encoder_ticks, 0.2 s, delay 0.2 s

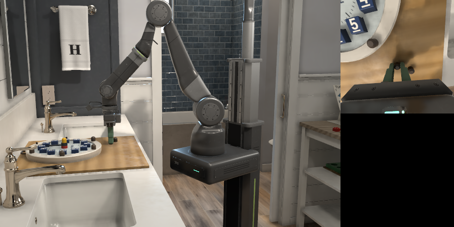R joints 33 34 103 0 43 -2, 370 -277 931, 0 0 -100, -52 -86 0, 17. Torso joints 488. Base. Camera 1070 1091 1315, -59 -79 -17, -80 60 0
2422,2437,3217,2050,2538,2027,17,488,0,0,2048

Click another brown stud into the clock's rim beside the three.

2422,2420,3205,2050,2567,2027,0,488,0,0,2048
